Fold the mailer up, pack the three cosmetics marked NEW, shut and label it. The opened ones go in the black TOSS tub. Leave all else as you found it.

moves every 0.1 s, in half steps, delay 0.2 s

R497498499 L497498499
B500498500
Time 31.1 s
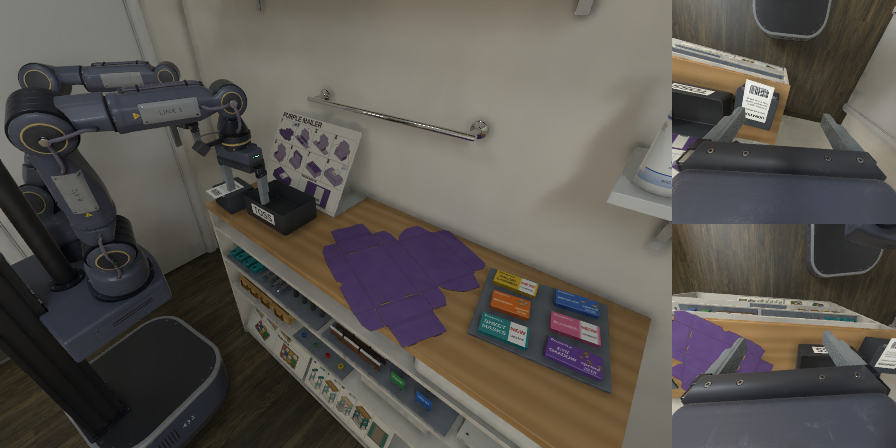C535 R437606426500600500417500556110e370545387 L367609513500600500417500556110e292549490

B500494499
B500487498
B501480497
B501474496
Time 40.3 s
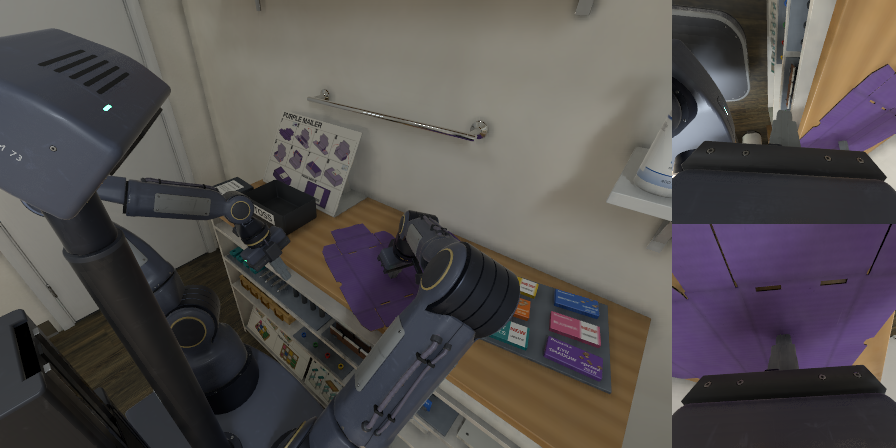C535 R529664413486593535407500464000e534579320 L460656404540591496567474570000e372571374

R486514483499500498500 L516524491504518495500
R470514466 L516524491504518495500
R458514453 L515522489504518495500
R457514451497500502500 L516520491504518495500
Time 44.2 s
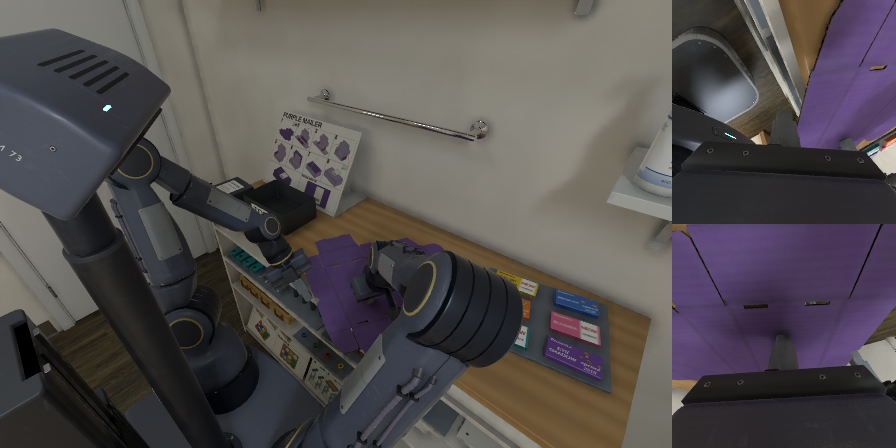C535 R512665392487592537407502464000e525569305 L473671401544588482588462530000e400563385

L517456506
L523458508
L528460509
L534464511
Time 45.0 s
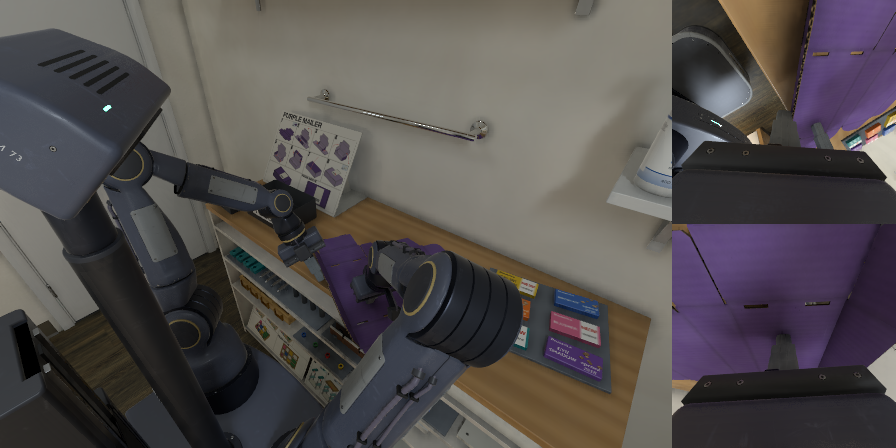C535 R512665392488592537407502464000e525569305 L482657405543589482588463530000e399563384

L542498513
L534504511
L523502508502500499500
L495494503506498510500
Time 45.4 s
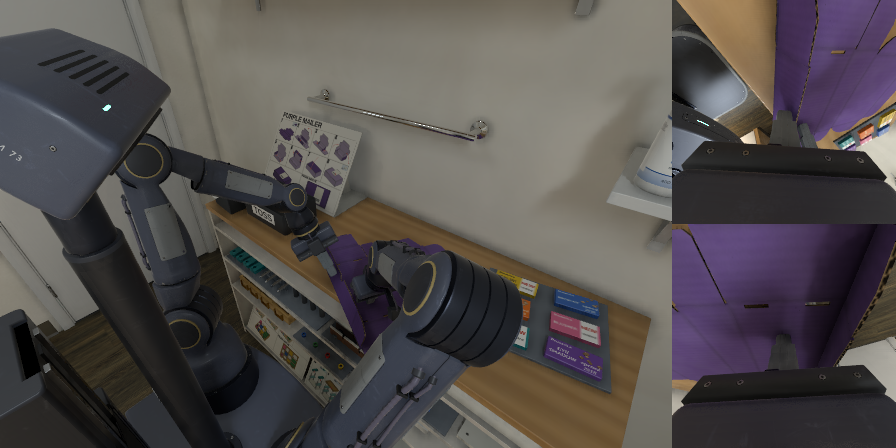C535 R512665392488592537407502464000e525569305 L490655407543589482588464530000e407562386

L467488502512496521500
L442498514513496527500
L426514532512494530540
L422520553512494530540
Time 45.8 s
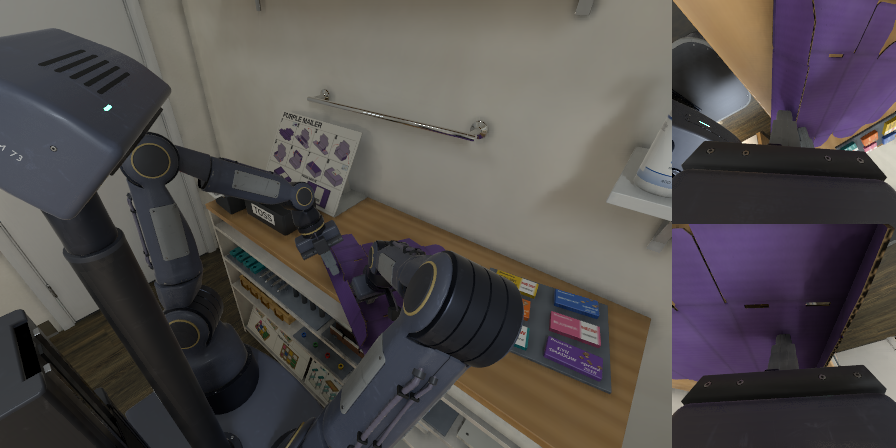C535 R512665392487592537407502464000e525569305 L490655408535592486591470529000e409562385

L420520570512496530540e515498498
L420518574512496530540
L426516569512496530540
L453510542506498519526
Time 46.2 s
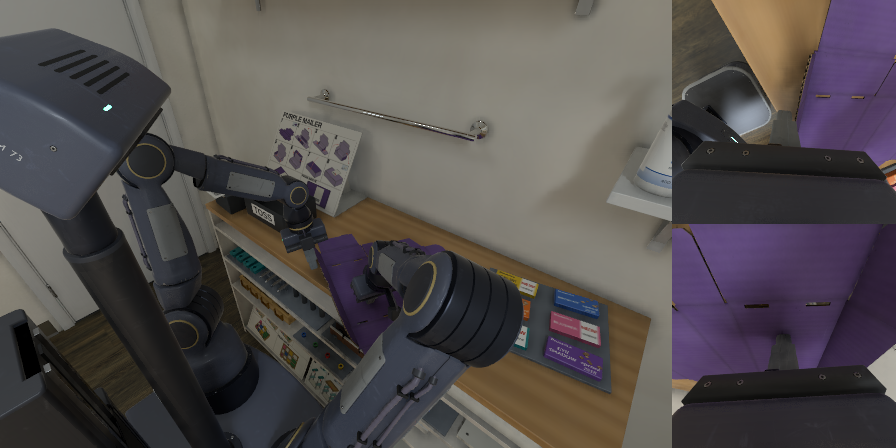C535 R512665392487592537407502464000e525569305 L473659419514599495594488531003e408562385

L482502517
hold
L499498498503500501500
hold
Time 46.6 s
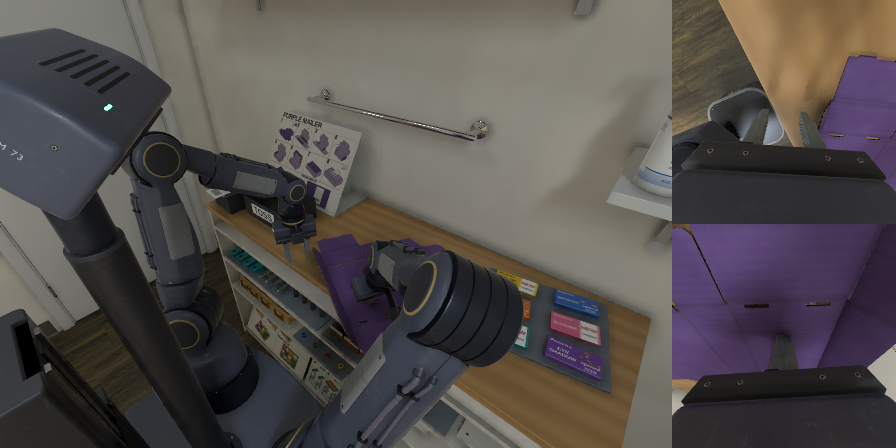C535 R512665392487592537407502464000e525569305 L463661429501600499595500532044e412562386

hold
hold
L510500510500502500518
L522500522500504500528
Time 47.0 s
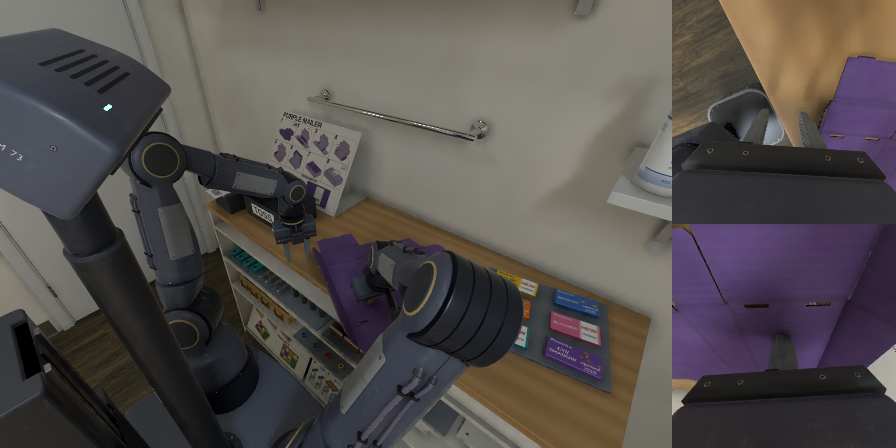C535 R512665392487592537407502464000e525569305 L463661429500600501595500532044e412562385

L532500524
L539498513
L553500496
L562506479
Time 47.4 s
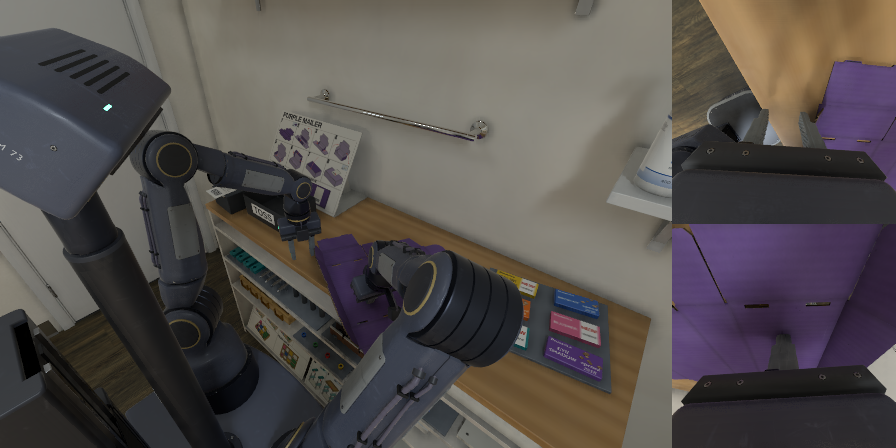C535 R512665392488592537407502464000e525569305 L468660433500600500595500530052e419562387

L559506458
L551504444499502503490e533500481
L535502444e521498479
L525500447500502500468e508496482
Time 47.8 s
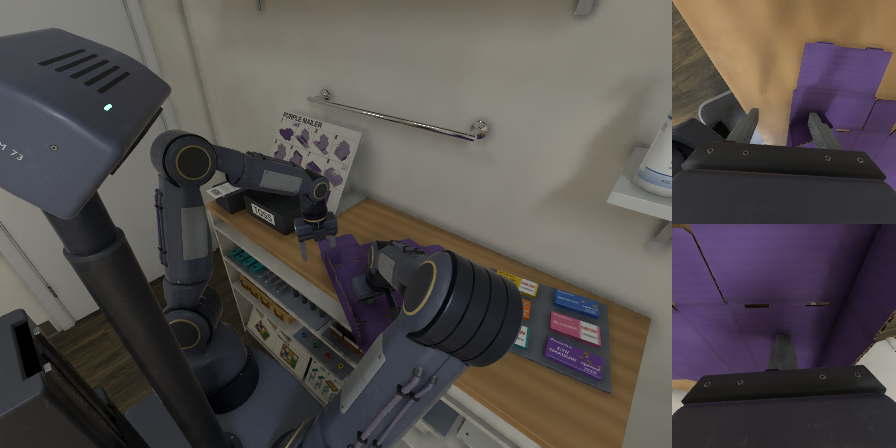C535 R512665392487592537407502464000e525569305 L479661429501600501595499531072e426563387

L512498456
L503498469500500500461
L504498482
L508500489499500498471
